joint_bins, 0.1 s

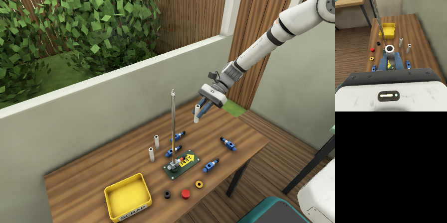R joints -9 44 103 73 59 40, 575 270 240, -7 82 -57, 100 8 -1, 18. Torso joints 529. Camera 174 643 751, 64 -37 -68, -52 -85 -3

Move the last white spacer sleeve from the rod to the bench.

130 141 124 132 126 118 3 128
